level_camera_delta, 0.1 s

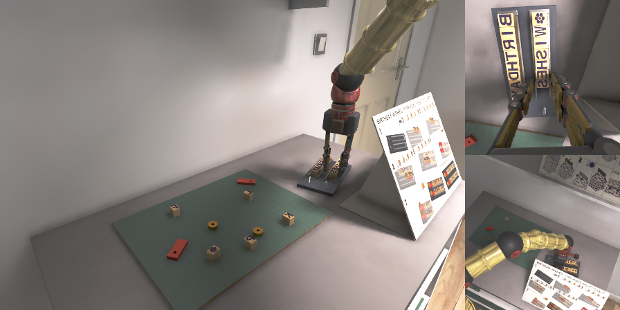R 318 392 790, 1 100 0, 83 0 -56, 34. Base. Camera 445, 0 40 91, 100 1 0

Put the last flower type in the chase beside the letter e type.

R493486493500504500500 B500500500
